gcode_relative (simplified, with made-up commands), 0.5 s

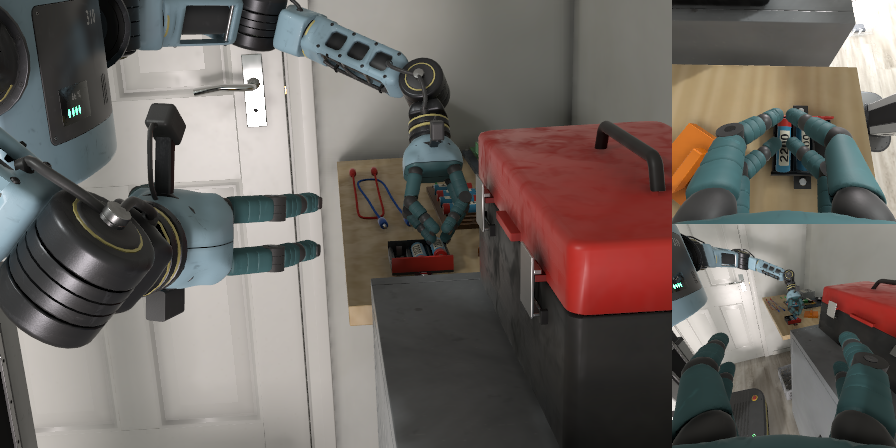R 343 -314 236, 18 97 -19, 98 -19 -5, 112, tips 19 -66 131, 19 66 131, -19 66 131, -19 -66 131. L 517 205 55, 6 -61 -79, -99 -11 0, 1, tips 19 9 131, 19 -8 131, -19 -10 131, -19 10 131. Base. Camera 498 -986 444, -10 95 -30, 99 8 -6

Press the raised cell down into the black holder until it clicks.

T1 G91 G1 X-0.4 Y-0.6 Z0.0
T2 G91 G1 X0.0 Y0.0 Z-17.2 A0.0 B-0.1 C-0.5 S0.0
T2 M100 (thumb) 0.0 -2.9 -1.6
T2 M100 (index) 0.0 5.1 -2.5
T2 M100 (middle) 0.0 5.0 -1.9
T2 M100 (ring) 0.0 -6.4 -2.8
